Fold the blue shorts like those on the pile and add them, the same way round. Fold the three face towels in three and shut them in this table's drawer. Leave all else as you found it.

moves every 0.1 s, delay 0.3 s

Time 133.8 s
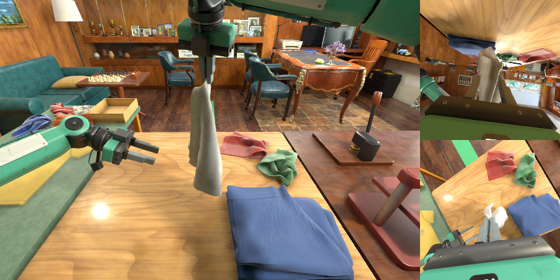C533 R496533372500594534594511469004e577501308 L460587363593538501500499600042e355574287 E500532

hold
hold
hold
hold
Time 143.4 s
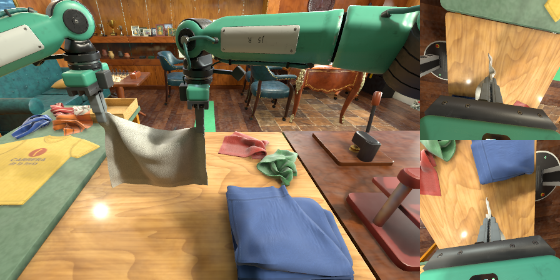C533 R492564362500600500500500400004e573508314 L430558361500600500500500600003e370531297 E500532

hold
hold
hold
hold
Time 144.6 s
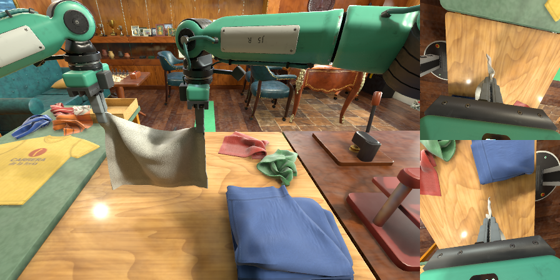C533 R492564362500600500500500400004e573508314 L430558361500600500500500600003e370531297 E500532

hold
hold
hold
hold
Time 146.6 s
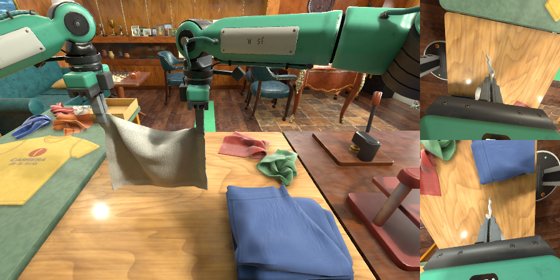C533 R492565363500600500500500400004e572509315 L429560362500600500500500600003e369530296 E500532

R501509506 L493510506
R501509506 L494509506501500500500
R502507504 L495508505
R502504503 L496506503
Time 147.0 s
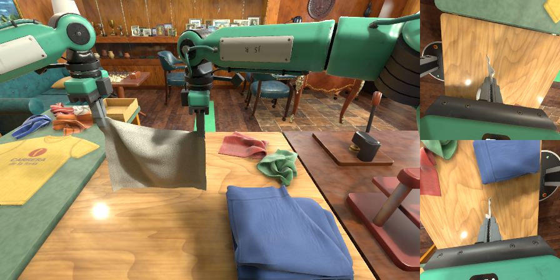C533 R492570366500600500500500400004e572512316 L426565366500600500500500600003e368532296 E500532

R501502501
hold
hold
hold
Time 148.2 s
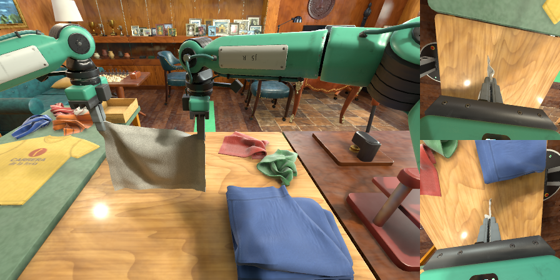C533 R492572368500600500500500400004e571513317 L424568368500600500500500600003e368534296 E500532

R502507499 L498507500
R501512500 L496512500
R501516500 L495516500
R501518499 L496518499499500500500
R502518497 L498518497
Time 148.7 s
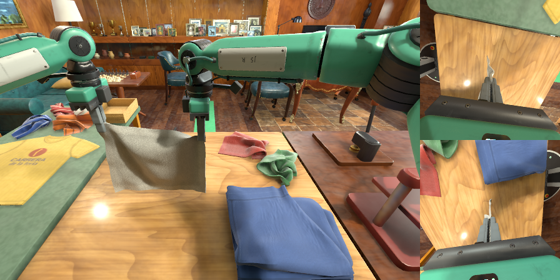C533 R492576368501600500501500400004e571515318 L423571368500600501500499600003e367535296 E500532

R502516492 L500517493
R501515488 L501515489500499500500
R501513486 L501512486e493504493
R501513484 L501512484
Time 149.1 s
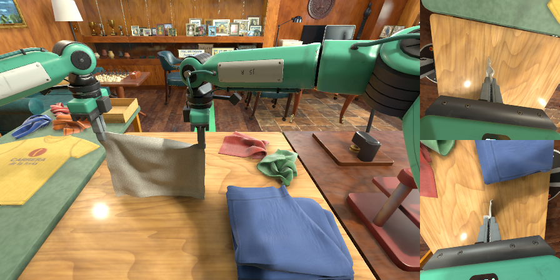C533 R492584367501600500500500400004e572517319 L421579367500600500500500600003e365539295 E500532

R501511483 L501511483
R501510483 L501510483
R501509483 L501509482
R502508482 L501508482
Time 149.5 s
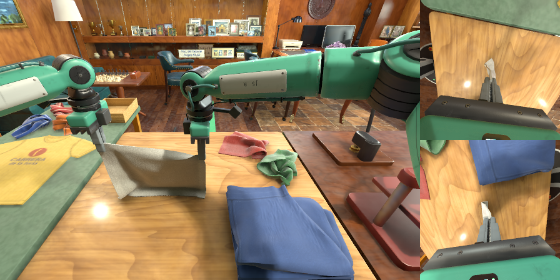C533 R492589362501600500500500400004e574518319 L421584362500600500500500600003e361541291 E500532

R502507481 L501508482
R501508481 L501508481
R501509481 L501508481
R501508482 L501508482
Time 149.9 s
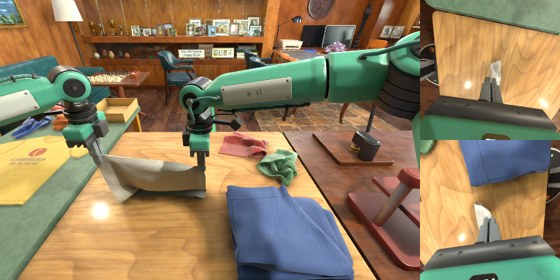C533 R492593355501600500500500400004e577517319 L421588355500600500499500600003e357544287 E500532

R501508482 L501508482
R501509482 L501509482e494501491
R501509482 L500509482e494502491
R501509482 L501508483
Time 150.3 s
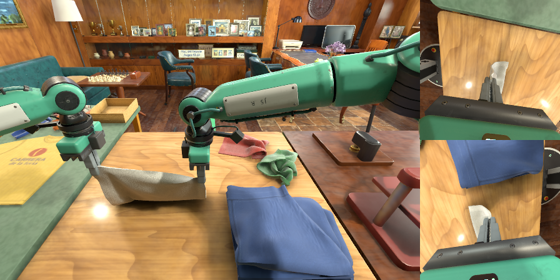C532 R492597347501600500500500400004e578516318 L421592347500600500500500600003e354546283 E500532

R501510482 L501509483
R501510483 L501510482
R501509483 L501510482
R501509482e495493497 L501509482
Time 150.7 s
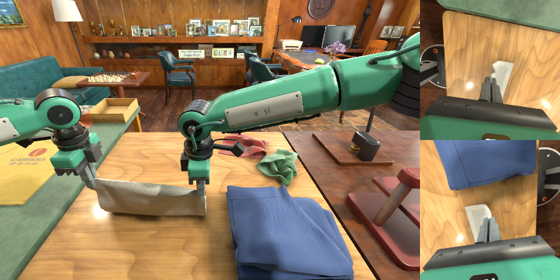C532 R492602340501600500500500400004e578516318 L421597340500600500499500600003e351547279 E500532

R501509482e489483492 L501509483
R500509482e484478489 L500510482
R500509482e481477488 L500510482
R501509482e481478488 L501509483
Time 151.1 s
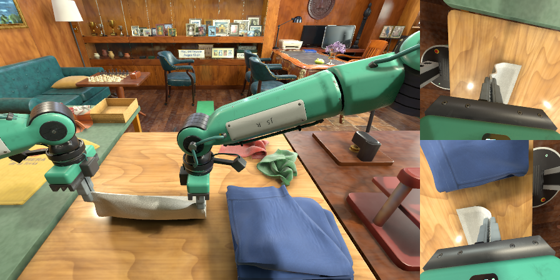C533 R492606333501600500500500400004e576512316 L421601332500600500500500600003e348550275 E500532

R502509483e480481488 L502509483
R502510483e479483488 L501509483
R501510482e479484488 L500509482
R501509482e479486488 L501510482
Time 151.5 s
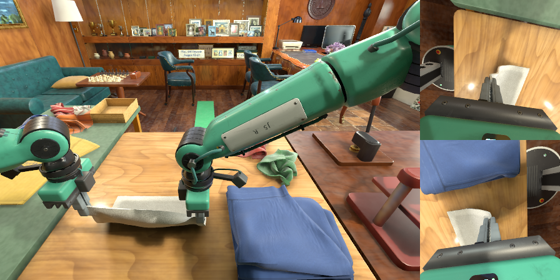C532 R493611326501600500500500400004e567503311 L422606325500600500500500600003e346552271 E500532

R501509482e478488488 L501510482
R501509483e479489489 L501509483
R501507487e482492492 L501507486
R501505490e488495495 L501505490
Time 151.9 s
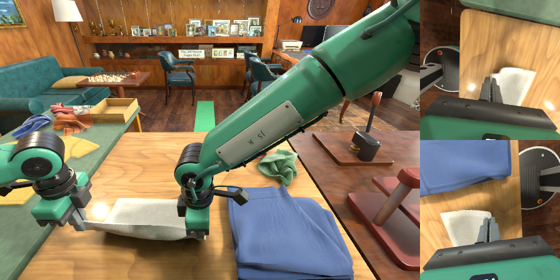C532 R493615318501600500500500400004e558496305 L422610318500600500499500600003e344554266 E500532

R501502494e494499498 L501502495
Re498501500 L501500498
R501500499
hold
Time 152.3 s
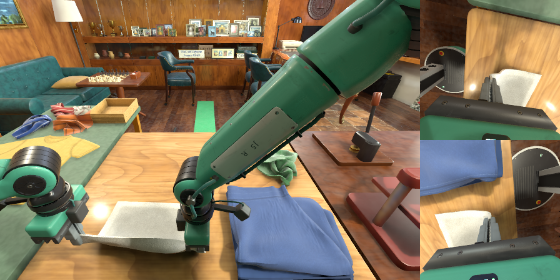C532 R493619314501600500500500400004e552493302 L422614313500600500500500600003e343556264 E500532

hold
hold
hold
L500499500
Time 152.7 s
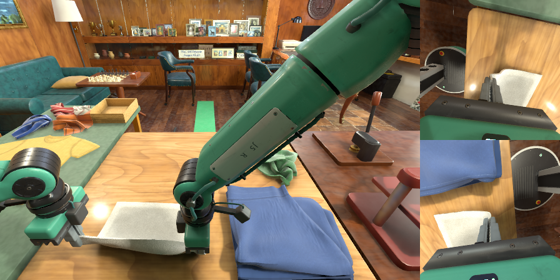C532 R493619313501600500500500400004e552493302 L422614313500600500500500600003e343556264 E500532

hold
R501499499
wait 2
E505508
E519531
E535558
E545575
E542569
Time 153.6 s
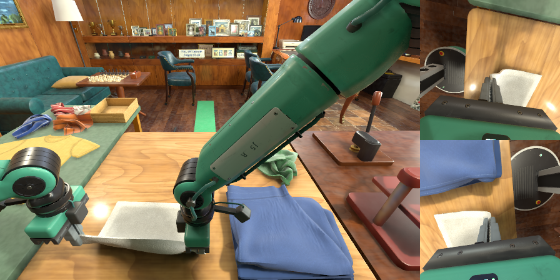C535 R495618314501600500498500400004e554492301 L423613315500600500502500600003e344555268 E501534

E528545
hold
hold
hold
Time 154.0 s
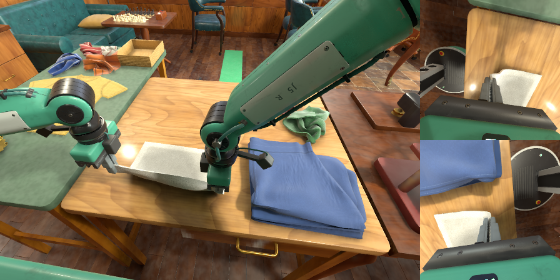C551 R510612316501600500481500402004e566486293 L440607330500600500519500598003e353549297 E511550

hold
hold
hold
hold
R502499499 L501498499 B500501500
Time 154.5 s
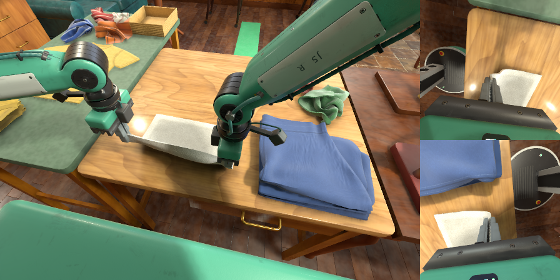C552 R511611316501600500479500402004e567485292 L441606331500600500521500598003e354548300 E512552

R503499499 L503498499 B499502500
R504499500 L504499500 B498503500
R505499500 L505499500 B497504500
R507499501 L507499501 B497506500
R508500501 L508499501 B496507500
R509500502 L509499502 B496508500
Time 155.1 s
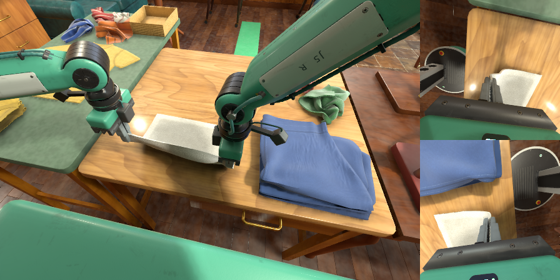C552 R512611317501600500479500402004e567485292 L442606332500600500521500598003e355548301 E512552

R510499502 L510499502 B495508500
R511499502 L511499502 B495509500
R512500502 L512499502 B494511500
R513499503 L513498503 B494512500
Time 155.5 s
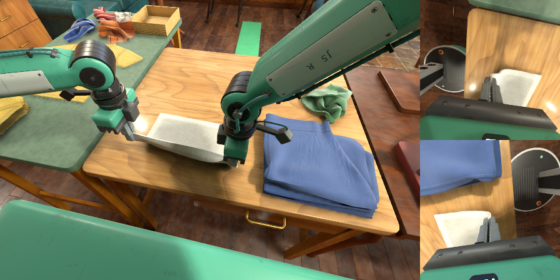C552 R516611318501600500479500402004e570485292 L446606333500600500521500598003e358547305 E512552

R513499503 L513499503 B493512500
R514499503 L514499503 B493513500
R516499503 L515499503e513495514 B492513500
R516500504500500500500 L515499504e514493514 B492514500
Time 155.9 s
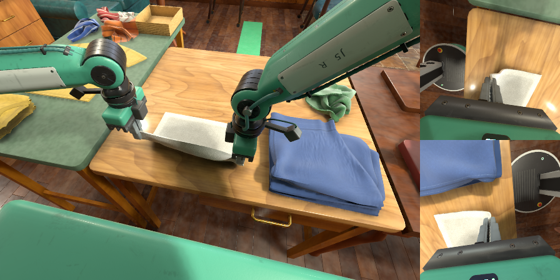C552 R520611319501600500479500402004e574486291 L451606334500600500521500598003e362546310 E512552

R516500504 L516499504 B492514500
R516499504 L516498504 B492515500
R516499504 L516499504 B492515501
R516499503 L516499504 B492515500
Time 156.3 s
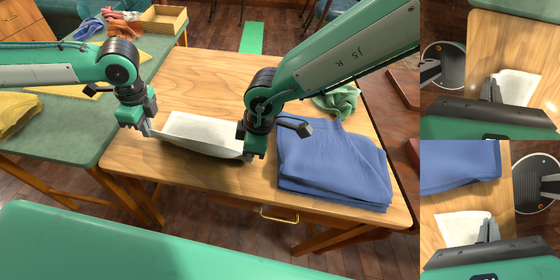C552 R527611322500600500480500402004e580486291 L457606336500600500521500598003e367544316 E512552

R516499504 L516499504 B492514500
R517499504 L517498503 B491514500
R517500504 L517498503 B491515500
R515500503 L516499503 B492515500
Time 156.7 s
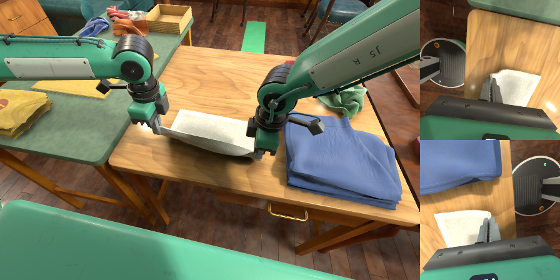C552 R533611323501600500480500402004e585487289 L464606339500600500521500598003e373543322 E512552

R514499504 L514500504 B493514500
R515499504 L514500504 B493513500
R515500503 L514499503 B493512500
R513499502 L514498503 B493512500
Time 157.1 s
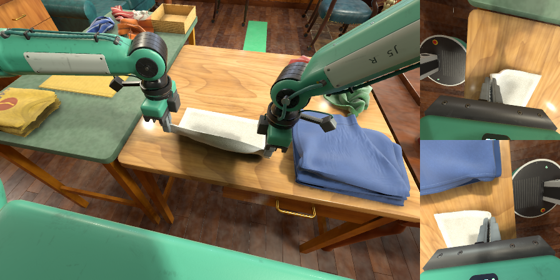C552 R540611326501600500480500402004e591488288 L470606341500600500521500598003e379542327 E512552

R512499502 L513498503 B493511500
R511499502 L511499502 B494510500
R511500502 L510499502 B495509501
R510500502 L510499502 B496509500
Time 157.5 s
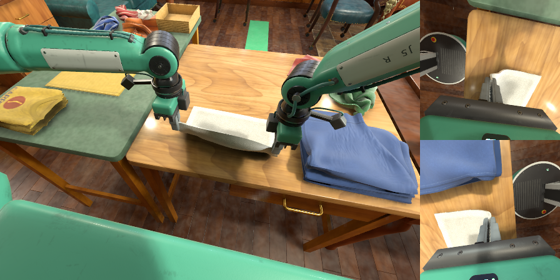C552 R545611328500600500479500402004e595488287 L476606343500600500521500598003e384542330 E512552

R508500502 L508499502 B496508500
R507499501 L507499501e508496504 B496506500
R506499500 L506499500 B497505500
R505499500 L505498500 B498504500
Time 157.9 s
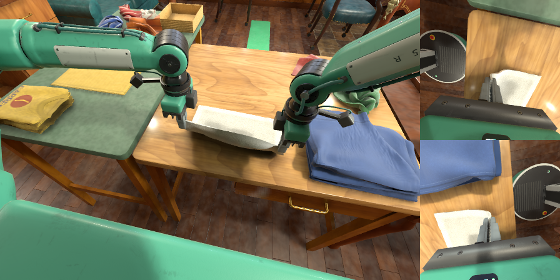C552 R550611329501600500480500402004e598489286 L480606344500600500521500598003e389542333 E512552

R503500501 L503499500 B498503500
R502500500 L501500500
hold
hold
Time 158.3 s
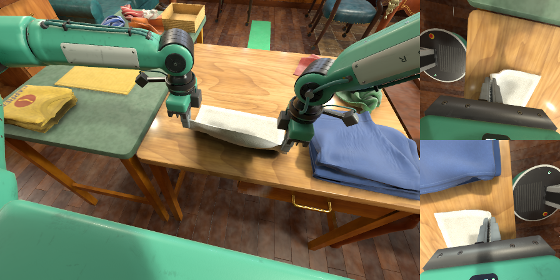C552 R552611330501600500480500402004e600490286 L482606345500600500521500598003e391541334 E512552

L501499499
R500499499
hold
hold
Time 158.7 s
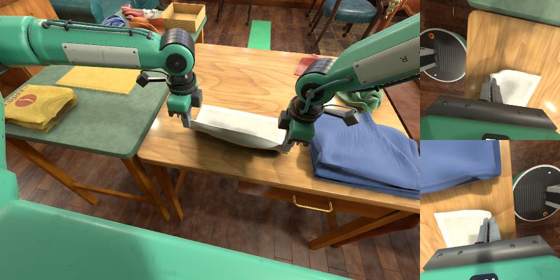C552 R552611330501600500480500402004e600490286 L482606345500600500521500598003e391541334 E512552

R500501497 L500501497501500500500
R500502496 L500504496503500500500
R499504494 L500506494504501499500
R499505492 L500508493505501499500
R499506491 L499509492506501499500
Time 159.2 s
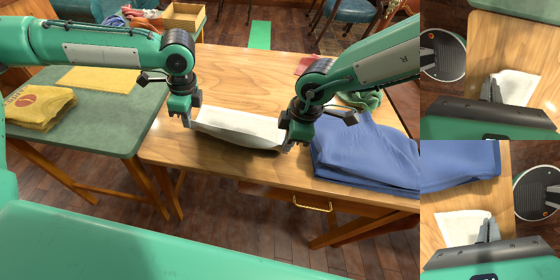C552 R552612329501600500480500402004e600490286 L482607344500600502521498598003e391541334 E512552

R499506492500501501500e503506504 L499509492506501499500
R499506493e506508504 L499509492506501499500
R499506493e504507505 L500509492506501499500
R499506494e502506505 L503509491505503499500e498536502
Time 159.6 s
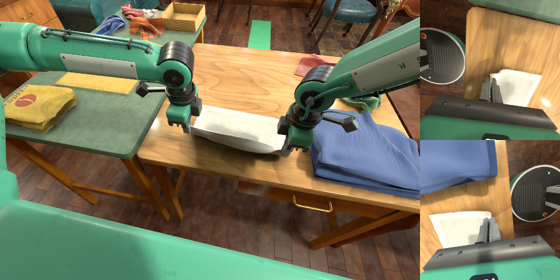C552 R552614326501600500479500402004e599490287 L482611341502600509523491597003e390542333 E512552

R499505494e501505504 L502508493505503499500e495569501
R499505495e501505504 L497508496506500499500e494574495
R499505495e501505504 L495508497507499499500e495550493
R499506494e501506505 L497509495508500499500e497530494
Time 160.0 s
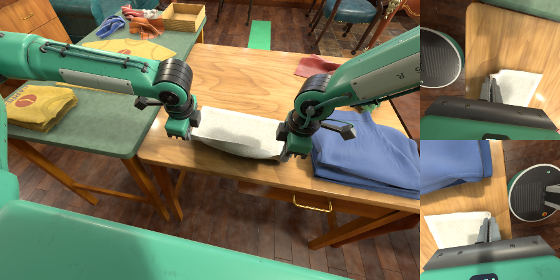C552 R551618324500600500479500402004e600492288 L483615338504598517526482595003e388557334 E512552

R499507493e502507505 L499510494509501499500e498528494
R499507494e502507506 L500510494509501498500e499531492
R499507495e502507506 L499510495508501498500e498529491
R499506495e502506505 L499509495508501499500e499522492
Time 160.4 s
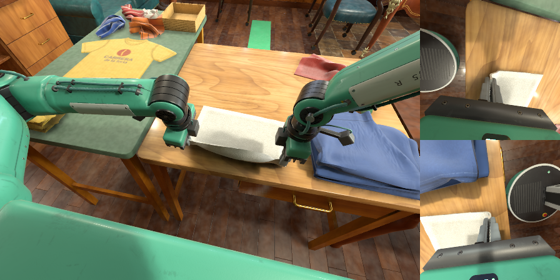C552 R551620322500600500479500402004e600493289 L481619337506596528525472592003e386574331 E512552

R500505495e502506504 L499507495507501499500e499517494
R500503497e501505503 L501504496e500513495
R500501498 L500501498502500500500
L500500499
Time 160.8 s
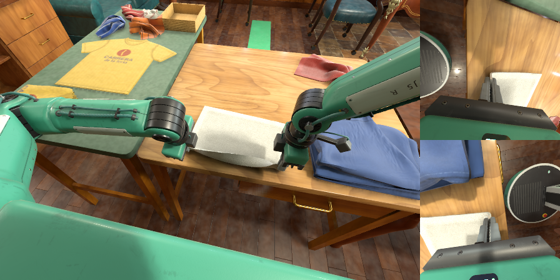C552 R550623320500600500479500402004e600495291 L481623335508592538526461588003e386584327 E512552

hold
hold
hold
hold
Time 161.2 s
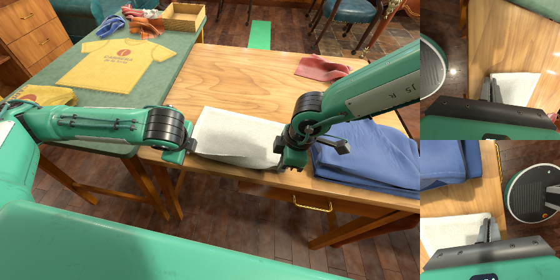C552 R550624320500600500479500402004e600496291 L481624334508591540526460588003e386586327 E512552

hold
E496500
E480497
E460494
E449492
E459493
hold
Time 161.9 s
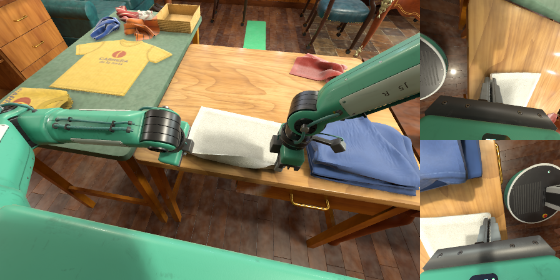C552 R544624323500600500486500401004e596496298 L474624333506591540520460589003e380586319 E508551

hold
hold
hold
hold
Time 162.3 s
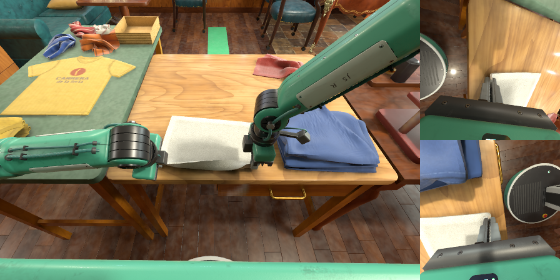C550 R531624328500600500500500400004e586496310 L460624328500591540507460591003e369587301 E500550

hold
R501500496500499500511 L500499497501502500510
R500501493500497500522 L500499495501504501517
R499501489500496500500 L500498492500505502500
R499501486500494500500 L500497491499506503504
R500501485500493500500 L500497490498506503500
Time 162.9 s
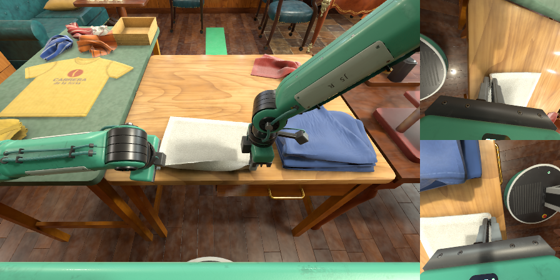C550 R530625326500600500503500400026e585496311 L459624327501591541511459591020e368586300 E500550

R499500485500493500503 L500497490497505503500
R499499485500493500500 L500496491496506502500
R499499484500492500500 L501495492495506502506
R499498485500492500500 L500493493494506502500
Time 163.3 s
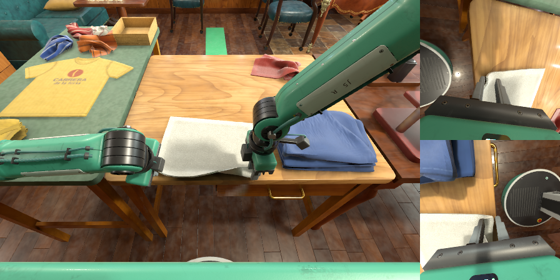C550 R530625321500600500511500401029e583495310 L459624323500592538519462591024e368585300 E500550

R499496487500492500504 L500492494493507502503
R499494491500491500500 L500491496492508502500
R499491496500490500503 L501489497491509502503
R498488499500491500500 L501489498492508502500
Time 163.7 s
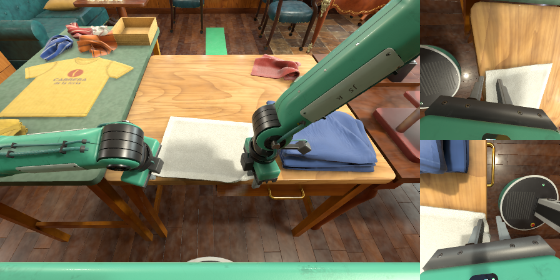C550 R529624315500600500523500403033e582493309 L459621320501595530529471591033e367583301 E500550

R497486500500493500500 L501489500493507502500
R497486500500494500500 L501490500494506502500
R497486501500494501503 L500490500495506501503
R498486501500495501500 L500490501496505501500
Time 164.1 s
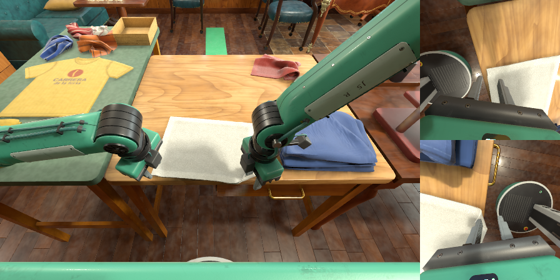C550 R528619314500600500537500407036e585492307 L459616320501598517542484589036e368579303 E500550

R498486501500495500500 L500490501496505501500e502490504
R498488501500496500500 L501492501496504501500
R499491501 L501494501
R499495500500499500500 L500497500499501500500
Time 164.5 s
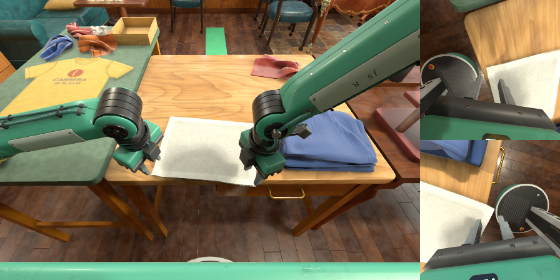C550 R527614315500600500543500410039e589491304 L459613321500599511548490587039e369576305 E500550

hold
hold
L501499499
hold
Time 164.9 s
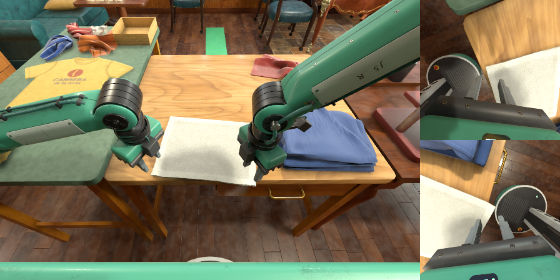C550 R526612316500600500545500411039e591490303 L459612321500600509550492586039e369575305 E500550

hold
R498498508500498500500 L500499499500503500500
R495495518500495500500e505511509 L501500499499506501500
R490494529500491500500e515526517 L501500499499510501500
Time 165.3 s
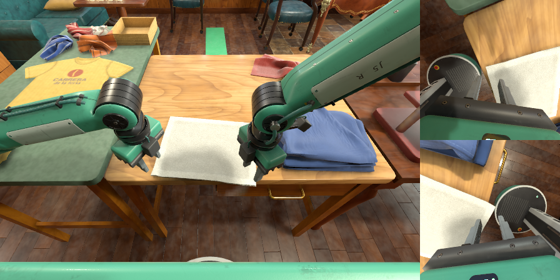C550 R526612316500600500546500411039e591490303 L459612321500600509551492586039e369575305 E500550

R487493536500489500500e518538523 L501500500498512501500
R485494540500488500500e508533521 L501500500498514501500
R483494540501487500497 L501499500498515500497
R480495539501486500500 L500500499498515500500
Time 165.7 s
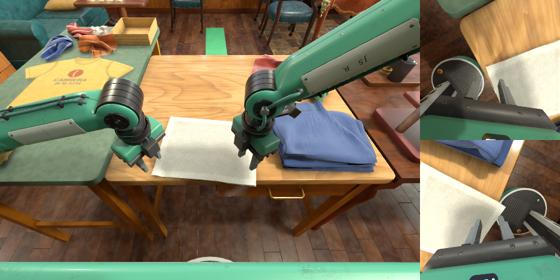C550 R521609329500600499557499418039e596500310 L459612321500600506563495577039e369575305 E500550

R479495538501486500500 L500500499498515501500
R478497537500486501500 L501501499498516501500
R477498535500486501500 L501501500498516501500
R475499533501486500500 L501501500498516501500
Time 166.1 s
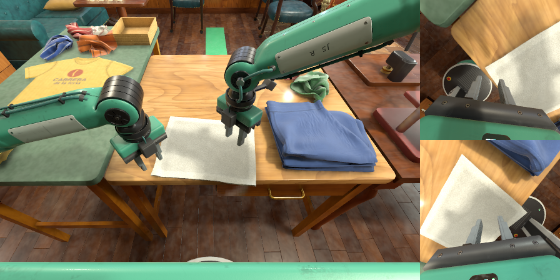C550 R514607345501600500571499430036e591508317 L459612321501600504578497563039e369575306 E500550

R473499531501486500497 L500501500498516501500
R470501529501486500500 L500502500499516500500
R468504528501486501500 L501503500500517500497
R466507526501486501500 L501505500500516500500
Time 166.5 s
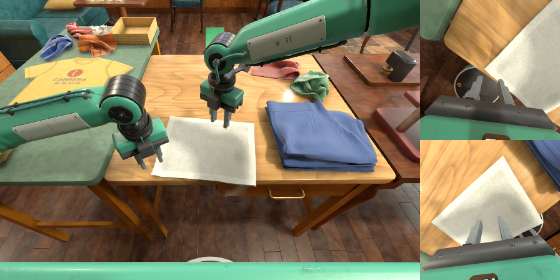C550 R501607361500600499586499449033e581515323 L459613321500600500592500540036e370575306 E500550

R465510524501487500500 L501506500500516500500
R464512521501487500500 L501507501500515500500
R463514519501487500500 L501507501500515500500
R463515517501488501500 L501508500500515500500
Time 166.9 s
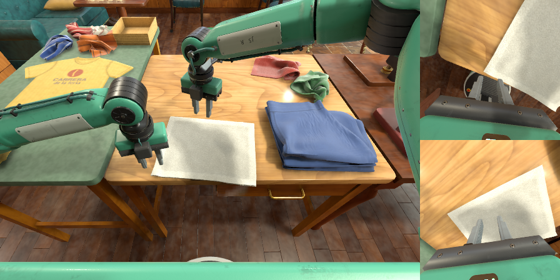C550 R486610372501600500595499467033e566524329 L459616322500600500599500516033e370576306 E500550

R464516514500489501500 L501508500500514501500
R470513509501491500500 L501506500501511501500
R479510505501493500500 L501504500501508500500
R490504502 L501502500
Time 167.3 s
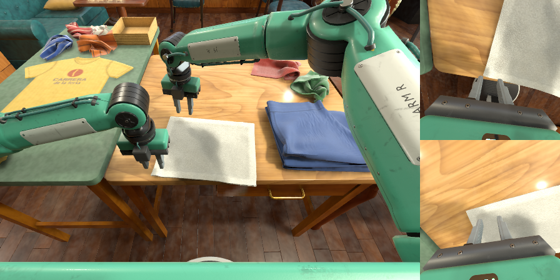C550 R472616379500600499599500483033e549536331 L460619322500600500600500497033e370577305 E500550

R497500500 L501500500500501500500
hold
hold
R500501499 L502501499
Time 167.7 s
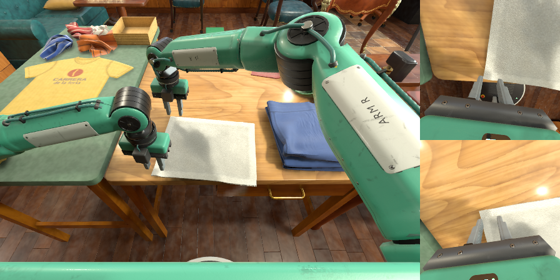C550 R466619380500600500599500489033e542540331 L460621323500600500599500490033e370578305 E500550

R500504500 L503503499
R499507500 L505506500
R499508499501499501500 L506508501
R500509499 L504509500
